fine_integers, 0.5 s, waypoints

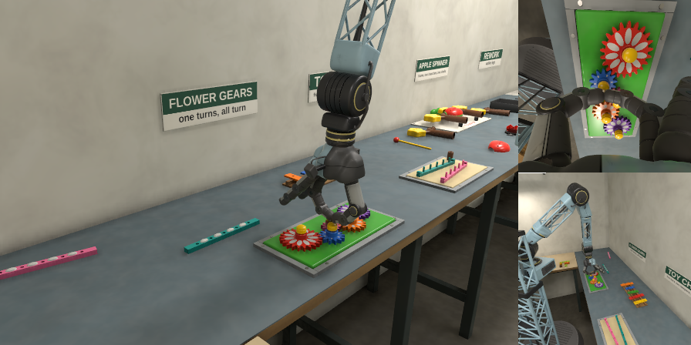R 443 -288 62, 2 -3 -100, 51 -86 4, 0, tips 0 -12 159, 30 123 159, 0 8 161, -30 122 160. Base. Camera 765 534 478, -18 -93 -33, -98 19 0
44294,-28754,6165,29953,8220,132,0,0,-1222,15851,3034,12308,15853,0,796,16087,-3034,12172,15971,0,0,0

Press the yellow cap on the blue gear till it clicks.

44317,-28776,4133,29953,8225,130,24,0,-390,15312,3034,11698,16280,0,-749,15154,-3034,11722,16366,-1,-1,0
